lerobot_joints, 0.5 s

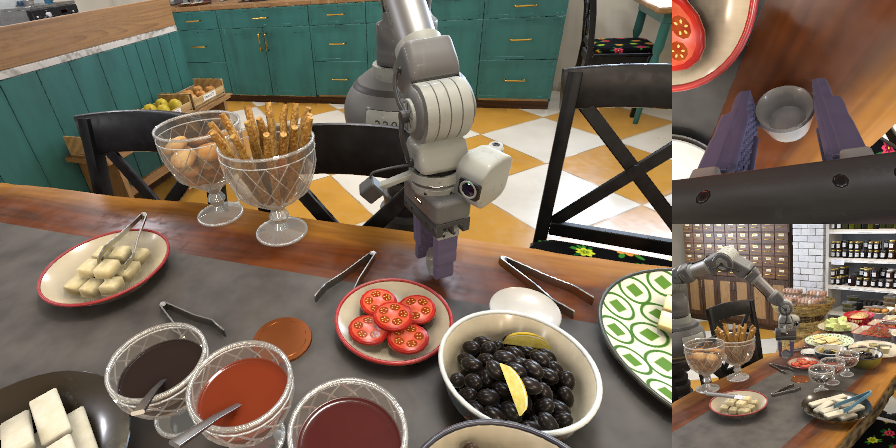R joints -2 65 22 77 -28 44 -94, 594 159 36, -1 2 -100, -80 -61 0, 44. Torso joints 130. Camera 1101 221 427, -78 -33 -54, -34 94 -8
{"j1.pos": -2.0, "j2.pos": 65.0, "j3.pos": 22.4, "j4.pos": 76.8, "j5.pos": -28.1, "j6.pos": 44.0, "j7.pos": -94.2, "grip.pos": 47, "t1.pos": 130.2}

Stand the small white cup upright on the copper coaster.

{"j1.pos": -8.5, "j2.pos": 59.9, "j3.pos": 11.4, "j4.pos": 75.9, "j5.pos": -38.6, "j6.pos": 43.0, "j7.pos": -89.1, "grip.pos": 46, "t1.pos": 130.3}
